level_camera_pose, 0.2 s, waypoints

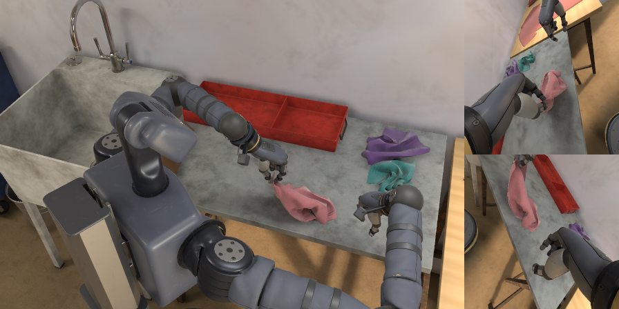R 299 1035 809, 0 100 -3, -27 3 96, 21, tips 15 22 124, 15 73 125, 7 43 74, -10 40 66, -21 39 60. L 58 995 953, -1 100 0, -100 -1 -6, 0, tips 15 -40 123, 16 -55 124, 6 -45 63, -10 -43 56, -22 -42 51. Base. Camera 1141, -4 68 73, 100 6 0
R575759452500600497473503596021t500500500i500500500m500500500r500500500l500500500 L514749488499600500400499494000t500500500i500500500m500500500r500500500l500500500 B500500500

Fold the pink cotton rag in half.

Rm500500499l500500499 L511752490499600500400499494000t504471486i506528485m500501501l501501500
